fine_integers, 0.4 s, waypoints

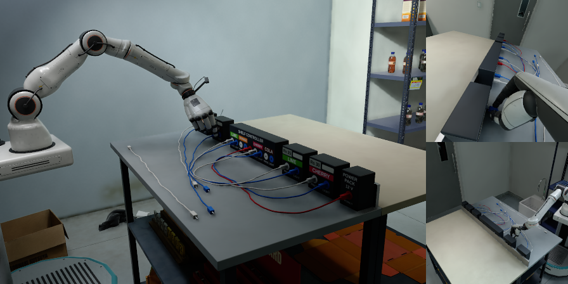R 775 -258 50, 37 -8 -93, -33 -94 -5, 0, tips 20 53 176, 23 81 178, 9 64 90, -15 61 80, -32 59 72. Base. Camera -208 -1604 492, 56 78 -28, 80 -60 -4
77450,-25806,5011,30178,-5268,5988,0,2043,5291,17584,2252,8121,17833,933,6401,8963,-1453,6068,7968,-3167,5943,7213,0,0,0

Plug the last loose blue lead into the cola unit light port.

78176,-25759,5005,30176,-5123,6181,0,2345,7019,17077,2556,6209,17132,930,6397,8898,-1494,6085,7999,-3111,5942,7199,0,0,0
